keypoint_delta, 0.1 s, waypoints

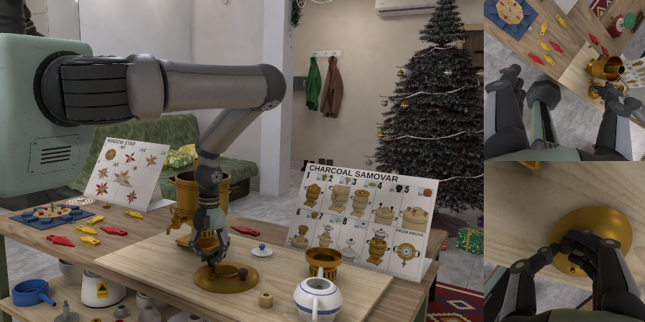R -82 480 1096, 2 100 -1, 100 -2 -6, 21, tips 0 -17 143, 23 13 144, 0 22 147, -23 12 144. L -561 6 1260, 29 90 32, 95 -30 -1, 126, tips 0 76 145, 23 -74 147, 0 -74 147, -23 -74 147. Base. Camera 536, 0 19 98, 100 -1 0

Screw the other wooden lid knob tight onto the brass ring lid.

R500500501514499500484499500t500521489i500494498m500482493r500495498 L500500500500500499500500499 B500500500
